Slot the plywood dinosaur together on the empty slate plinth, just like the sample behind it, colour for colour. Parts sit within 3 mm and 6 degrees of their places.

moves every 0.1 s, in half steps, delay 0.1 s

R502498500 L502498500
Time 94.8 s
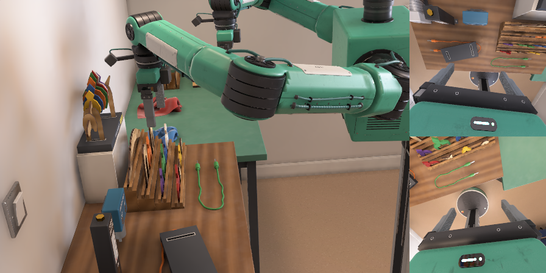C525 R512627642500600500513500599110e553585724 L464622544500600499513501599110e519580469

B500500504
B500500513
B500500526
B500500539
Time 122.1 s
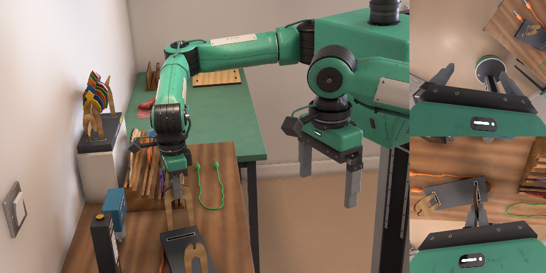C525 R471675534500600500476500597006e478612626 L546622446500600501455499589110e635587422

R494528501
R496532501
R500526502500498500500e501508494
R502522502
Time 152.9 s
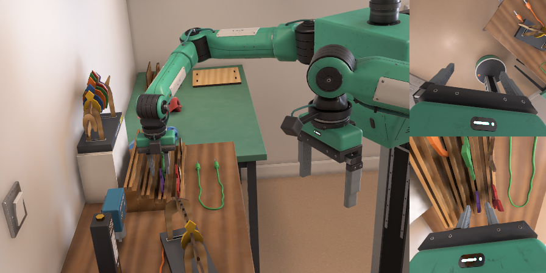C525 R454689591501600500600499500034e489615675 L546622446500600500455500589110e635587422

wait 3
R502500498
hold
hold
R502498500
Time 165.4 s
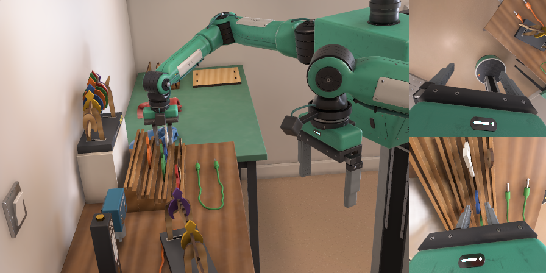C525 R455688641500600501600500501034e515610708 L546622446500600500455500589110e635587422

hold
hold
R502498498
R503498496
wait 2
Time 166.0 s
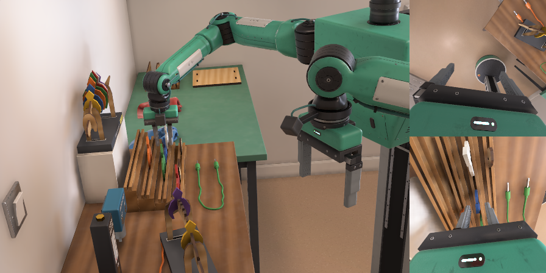C525 R455689641500600501600500501034e515611708 L546622446500600500455500589110e635587422

R502498498500502500500
hold
R502498500500500500466
hold
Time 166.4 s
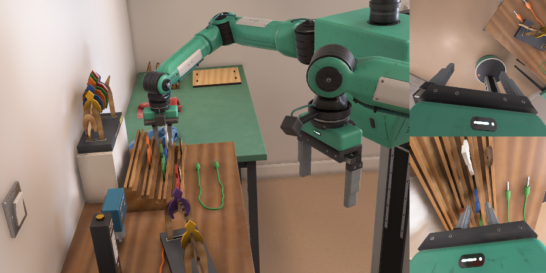C525 R455689640500600501600500500034e514611707 L546622446500600500455500589110e635587422

hold
hold
hold
hold
R504478501
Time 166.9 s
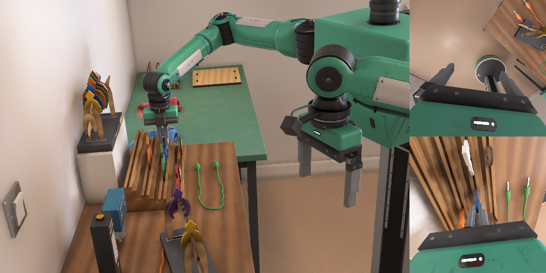C525 R455689640500600501600500500005e514611707 L546622446500600500455500589110e635587422

R504456501
R503430492500498500500
R505412483500494500500
R508406465502486500500
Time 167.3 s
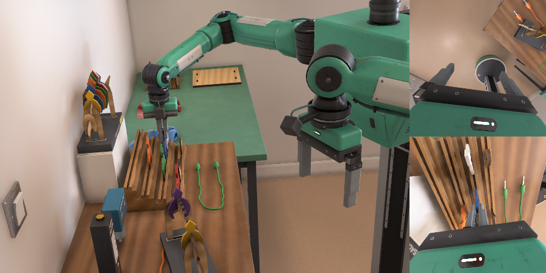C525 R455680640500600500600500501005e515609708 L546622446500600500455500589110e635587422

R512410449502480500500
R515420433500474500500e461482465 Le498500500
R516430422500470500500e454480456
R518440414500468498500e448484447
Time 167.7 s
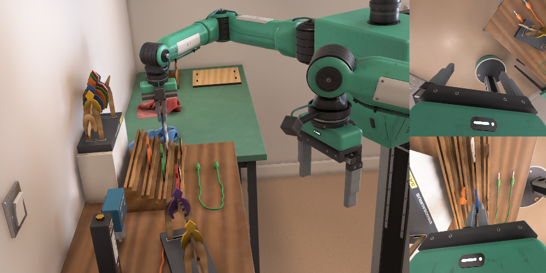C525 R457660629500600501599500516005e511606704 L546622446500600500455500589110e635587422

R518448410500466498500e447484441
R519456406500464500500e447484437
R519462406500466500500e450482433
R519468406498466500500
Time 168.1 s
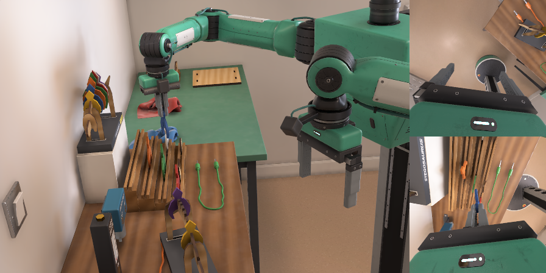C525 R460649609500600501591499541005e499603692 L546622446500600500455500589110e635587422

R519472406498464500500
R521476406500464500500
R521480406500464500500
R519484404500464500500
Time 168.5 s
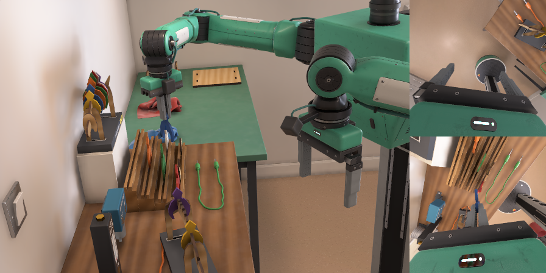C525 R464643587501600501577499564005e489599675 L546622446500600500455500589110e635587422

R519488406500464500500e469484412
R519490406498464500500
R519490406498464500500
R519496406498464500500
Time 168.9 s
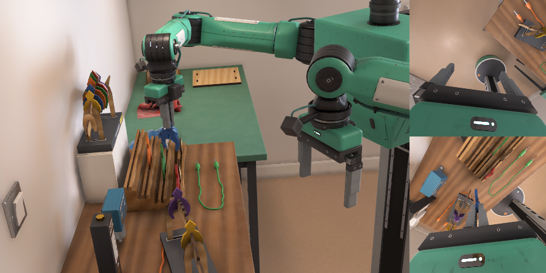C525 R468640565501600501556498583005e482596656 L546622446500600500455500589110e635587422

R519498406498464502500
R519502406500464502500
R519504406500464500500
R519508406500464500500
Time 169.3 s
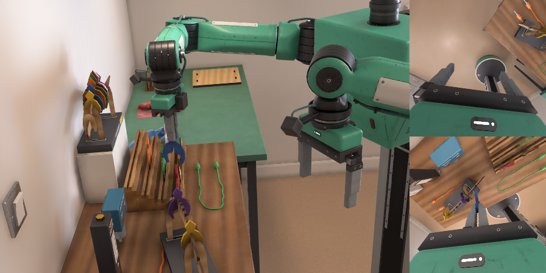C525 R471640544500600501530499595005e479596635 L546622446500600500455500589110e635587422

R519512408498464500500
R518518410498464500500e511504405
R518524410498464502500
R518532412498466502500
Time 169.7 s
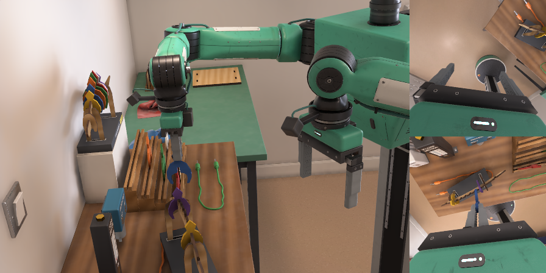C525 R475643522501600502502498600005e480597614 L546622446500600500455500589110e635587422

R517540420498468500500
R511540441500476500500
R508536465500486502500
R504530485498494502500
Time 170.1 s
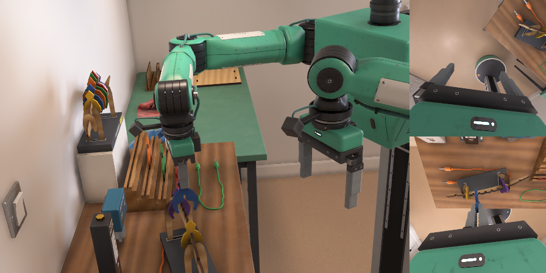C525 R479651504501600502479499598005e484600596 L546622445500600501455499589110e635587422

R501520496498498500500
R500512500
R502508502
hold
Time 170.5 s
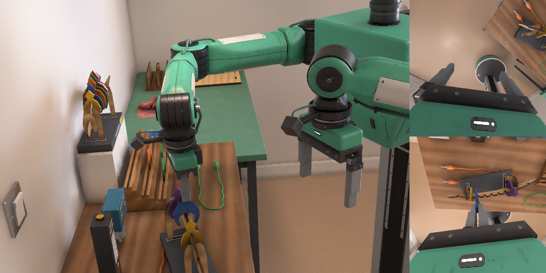C525 R479657501501600501476499597005e485603594 L546622446500600500455500589110e635587422

hold
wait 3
R501498504
R501498506
hold
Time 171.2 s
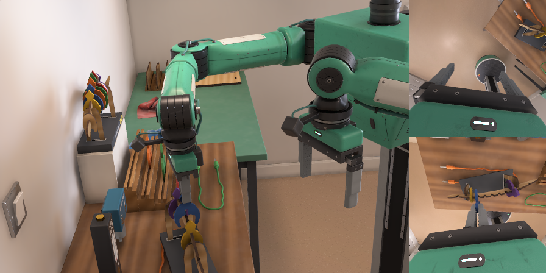C525 R479658501501600501476499597005e485604594 L546622446500600501455499589110e635587422

hold
R501498504
hold
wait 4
R502516502500498500500
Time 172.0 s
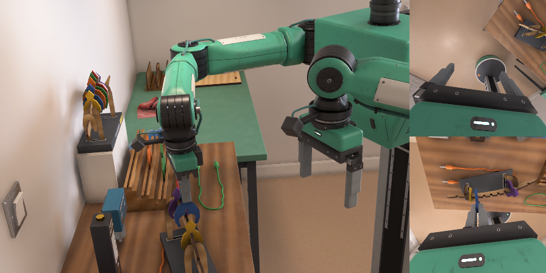C525 R479658502501600501476499597005e485604594 L546622446500600501455499589110e635587422

R502532502
R502534502498498502500
R502528502
R501526504
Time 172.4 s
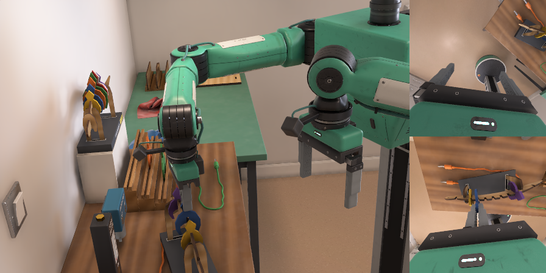C525 R479664502500600500475500597005e485607595 L546622446500600501455499589110e635587422

R501524504
R502522502
R502520502
R501516504
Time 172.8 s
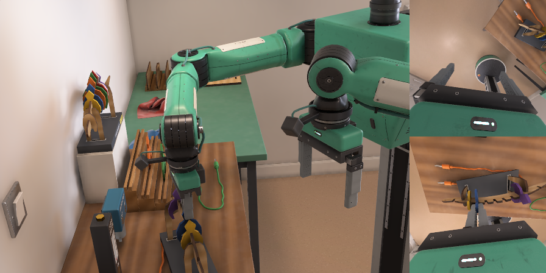C525 R479670502500600500475500597005e485610595 L546622446500600501455499589110e635587422

R501512504
R502506502
hold
hold
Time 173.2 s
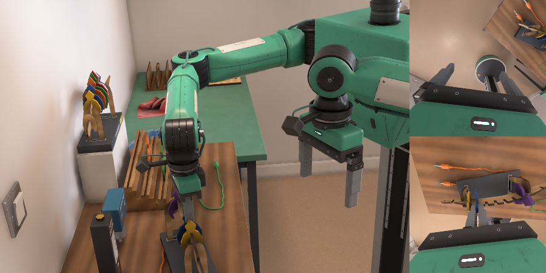C525 R479671502500600500475500597005e485611595 L546622446500600500455499589110e635587422

R499502504500500498510
R501500504500500498508
hold
R502494502
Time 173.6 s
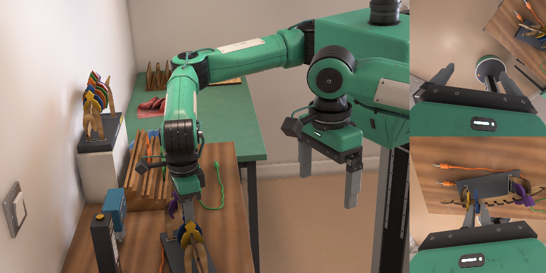C525 R479672502501600500475500597013e485611595 L546622445500600501455499589110e635587422

hold
hold
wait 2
R501496504
R501482504
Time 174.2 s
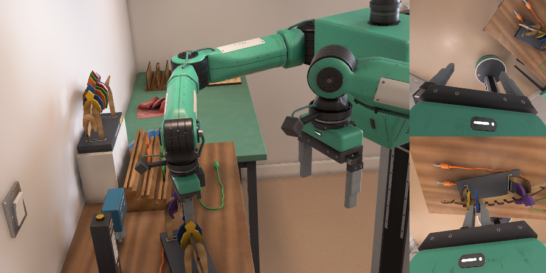C525 R479671502501600500475500597013e485611595 L546622446500600501455499589110e635587422

R501464504
R500448512500504500500
R498442526500508500521
R493452556500516500500
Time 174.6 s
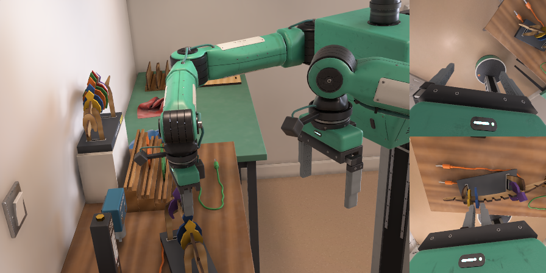C525 R479665503501600500476500597013e484607596 L546622446500600501455499589110e635587422

R488470587500526500500
R483482605500532500500
R484490611500534500500
R486494611500534500500
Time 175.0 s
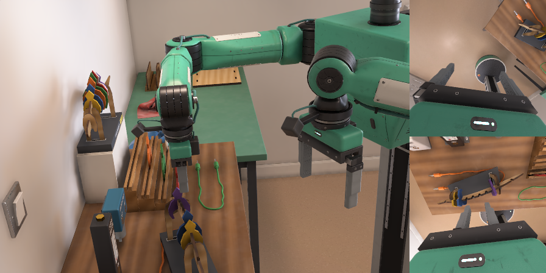C525 R476657519500600500494500600034e480604612 L546622446500600501455499589110e635587422

R487496609500534498500
R485498607502534498500
R485502609502534498500e505500596
R485504609500534500500e512498603
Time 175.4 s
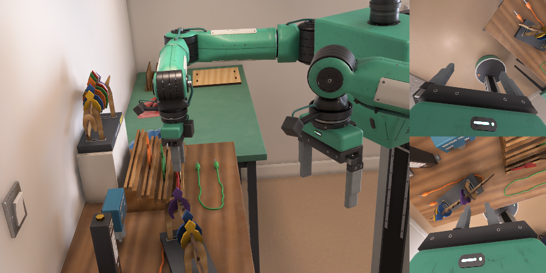C525 R473656543500600500520500598034e478604636 L546622446500600501455499589110e635587422

R485504609500534500500
R485504609500534500500
R485504607500534500500
R485508609502534498500
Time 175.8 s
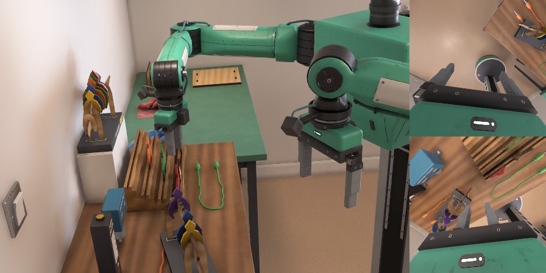C525 R469657567500600500545500589034e482604659 L546622446500600501455499589110e635587422

R485508607502534498500
R485510607500534500500e543504588
R485510607500534500500e546500580
R485512607500534500500e549502575
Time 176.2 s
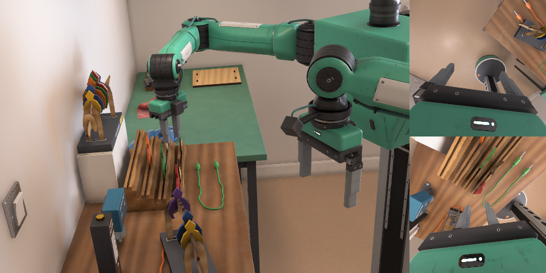C525 R466660591500600500567500574034e491606680 L546622446500600501455500589110e635587422

R483514605500532500500
R484512603500532500500
R485514605502534500500
R485516605502534500500
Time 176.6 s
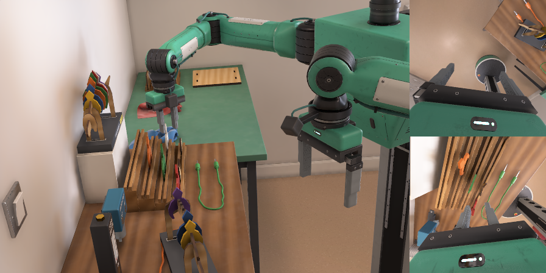C525 R462663614501600500584500555034e504607697 L546622446500600500455500589110e635587422

R485518605500534500500
R486518603500532502500
R485522605502532502500
R486526603502534500500
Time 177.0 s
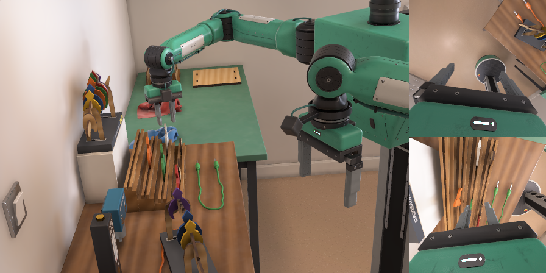C525 R459667638500600500595500531034e517608710 L546622446500600500455500589110e635587422

R486530599500532500500
R488538591500530500500
R490546577500526500500
R495550546500514500500
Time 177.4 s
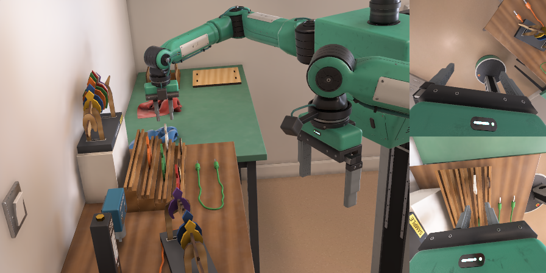C525 R456674660500600500600500507034e528608717 L546622446500600500455500589110e635587422

R499546516
R502536502
R502524498502502502500
R502512498
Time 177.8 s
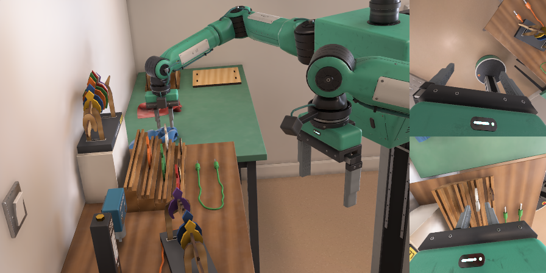C525 R455685666501600500600499501034e529608718 L546622446500600500455500589110e635587422

R502506500
R502502500
hold
hold
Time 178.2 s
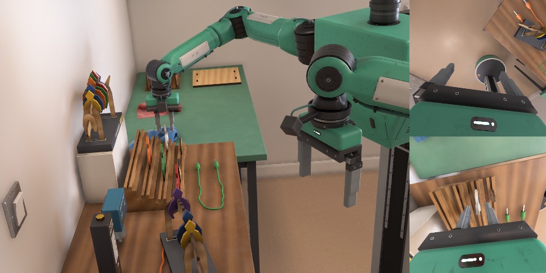C525 R455687666500600501600500500034e529608717 L546622446500600500455500589110e635587422

hold
hold
R504498499
R505498497
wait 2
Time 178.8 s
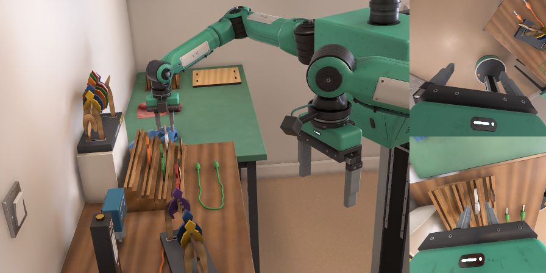C525 R455687666500600501600500500034e529608717 L546622446500600500455500589110e635587422

hold
R502498500500500500466
hold
hold
hold
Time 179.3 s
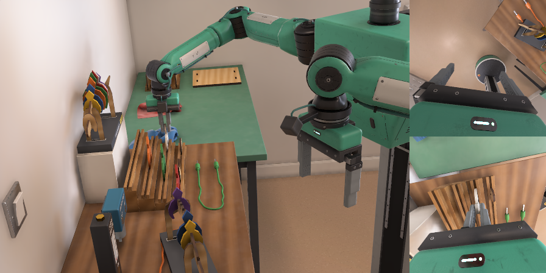C525 R455687666500600501600500500005e528608717 L546622446500600500455500589110e635587422

hold
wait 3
R502480498
R503458496500498500500
R505436481500492500500
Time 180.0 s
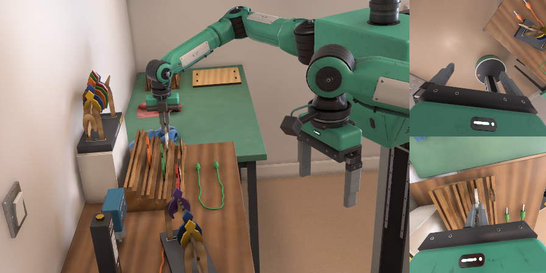C525 R455686666500600501600500500005e529608717 L546622446500600500455500589110e635587422

R508424463500486500500
R510426439500478500500
R513436421500472498500
R514444411500468498500
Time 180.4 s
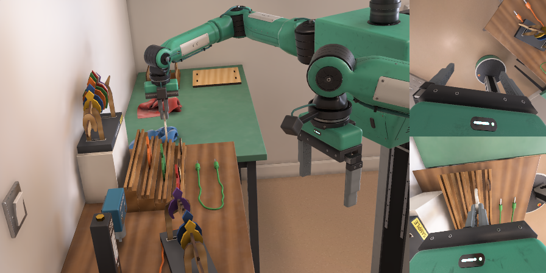C525 R456671658500600501599500511005e527608717 L546622446500600500455500589110e635587422

R514450409500466500500e451492466 Le498502500
R517456407500466500500
R517456405498466500500
R517464404498464500500
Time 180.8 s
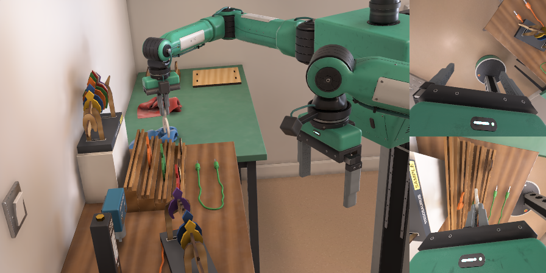C525 R458660637500600501593500536005e517607709 L546622446500600500455500589110e635587422

R515466403500464500500
R515466403500466500500
R515468405500466500500
R515472405500464500500e445482428
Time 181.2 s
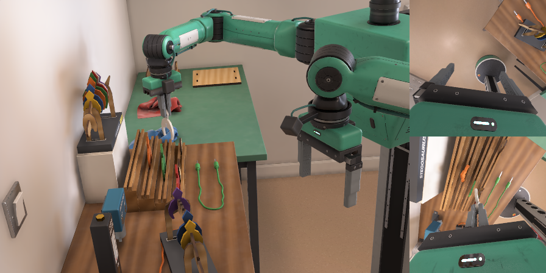C525 R461652615500600501580499560005e504605697 L546622446500600500455500589110e635587422

R515474403498464500500
R515474403498464500500
R515476405500464500500
R515478405500466500500
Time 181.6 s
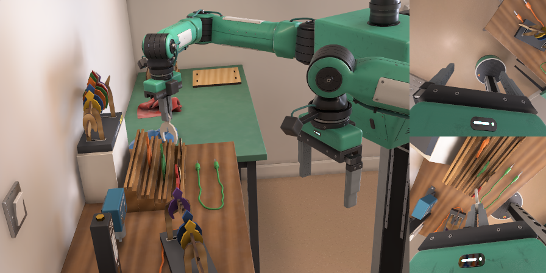C525 R464647594501600500561499580005e492602681 L546622446500600500455500589110e635587422

R517480405500466500500
R515484405498464500500
R515486405498464502500e472486408
R515488405500466502500e476486407
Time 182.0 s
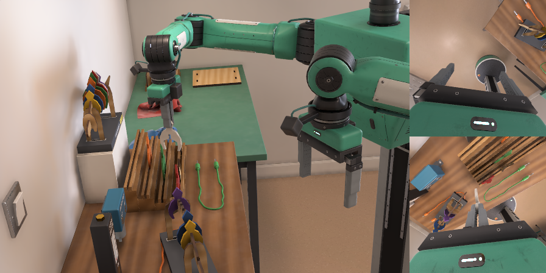C525 R467642572501600501537499593005e484600662 L546622446500600500455500589110e635587422

R515488405500466500500e481490404
R515494405498464500500e486494407
R515498405498464502500
R515502407500464502500
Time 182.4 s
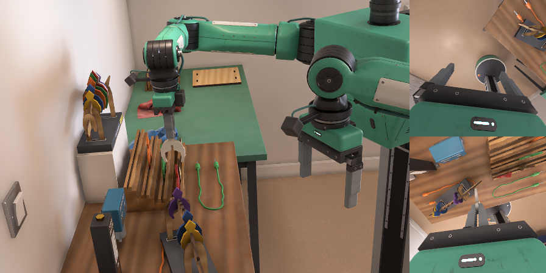C525 R470641550501600501510499599005e479597642 L546622446500600500455500589110e635587422

R514510409500466500500
R514526413498468500500
R512542425498472500500
R507548457498482500500
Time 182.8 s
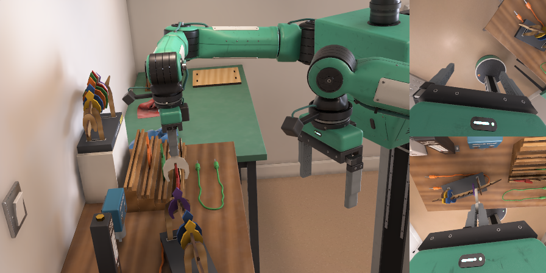C525 R473644529501600501484499599005e479598621 L546622446500600500455500589110e635587422

R502542486498492502500
R502532500
R501522504
R501512504
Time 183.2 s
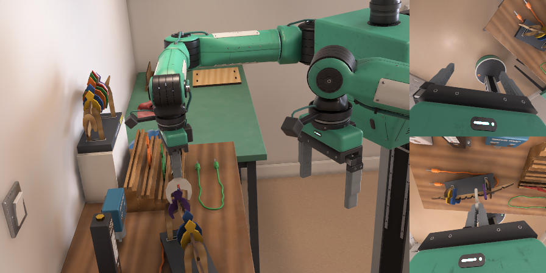C525 R473653522500600500475500597005e479603615 L546622446500600500455500589110e635587422

R502508502
hold
hold
hold
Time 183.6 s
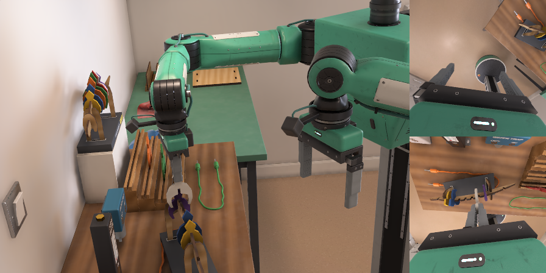C525 R473656522500600500475500597005e479604615 L546622445500600501455499589110e635587422

hold
hold
R501498504
R501500506
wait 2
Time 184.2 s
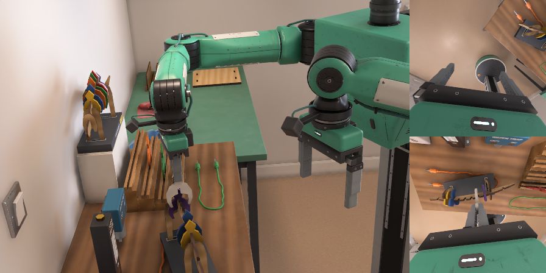C525 R473656523500600500475500597005e479604616 L546622446500600501455499589110e635587422

hold
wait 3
R499514504
R499530506502502500500
R499532506
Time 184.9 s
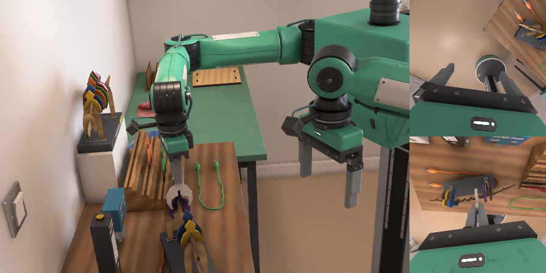C525 R473658523500600500475500597005e479605616 L546622446500600501455499589110e635587422

R500526502
R502524502
R504524503
R502522502
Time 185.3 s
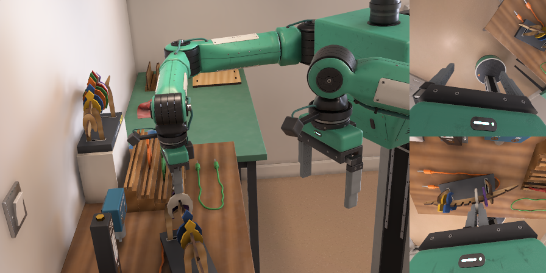C525 R473665523500600501476499597005e479608616 L546622446500600501455499589110e635587422

R499520504
R501518504
R502512502
R502506502
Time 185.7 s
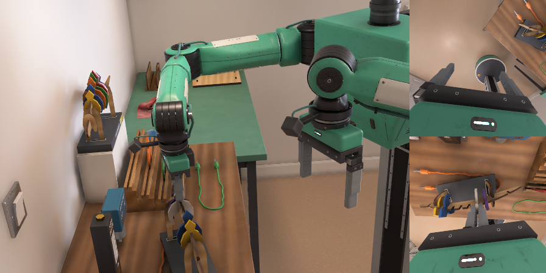C525 R473669523500600501476499597005e479611616 L546622446500600501455499589110e635587422

hold
hold
hold
R501500504500500500510
R501498504500500500508
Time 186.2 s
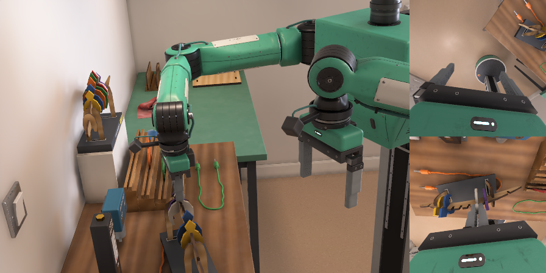C525 R473669523500600501476499597005e479611616 L546622446500600501455499589110e635587422

hold
hold
R502496502
hold
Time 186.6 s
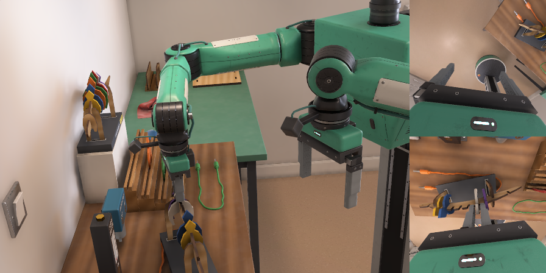C525 R473670523500600501476499597013e479611616 L546622446500600501455499589110e635587422

hold
hold
R502482502
R501462504
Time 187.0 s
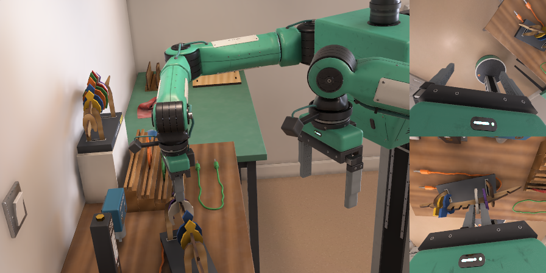C525 R473669523500600501476499597013e479611616 L546622446500600501455499589110e635587422

R501438508500502500500
R497426518500506500521
R489432541500518500500
R482448564500530500500
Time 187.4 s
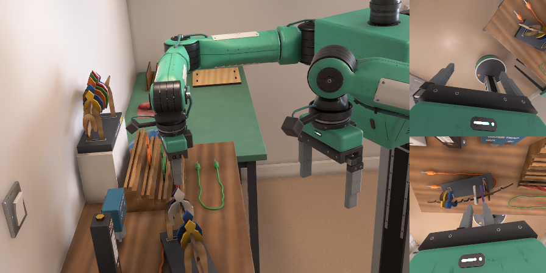C525 R473655526500600501480499598033e479605617 L546622445500600501455499589110e635587422

R478466573500536500500
R478480575500536500500e498490562
R480490574500536500500e500494563
R480494574500536500500e503496567
